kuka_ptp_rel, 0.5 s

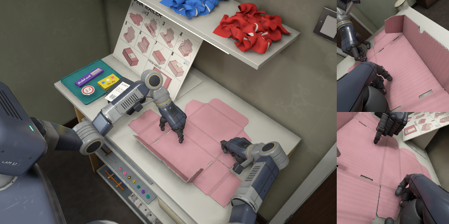R joints 26 71 -68 37 102 -73 -75, 640 -162 -1, 3 8 -100, 25 96 9, 30, tips 16 15 107, 16 78 108, 6 43 74, -10 40 66, -22 39 60. L joints 0 48 -7 65 43 -100 -67, 554 57 16, 2 0 -100, -8 100 0, 49, tips 16 -3 124, 14 -91 125, 6 -43 74, -10 -40 65, -21 -40 58. Torso joints 463. Base. Camera 47 -382 925, 48 44 -76, 71 -70 4

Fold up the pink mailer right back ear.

R: PTP_REL {A1 1.67, A2 1.85, A3 0.32, A4 3.66, A5 2.98, A6 -0.67, A7 2.62}
R: GRIP(29.6)
L: PTP_REL {A1 0.05, A2 -0.02, A3 0.04, A4 0.37, A5 0.05, A6 -0.26, A7 0.14}
L: GRIP(47.8)
SET_torso({t1 -1.2})
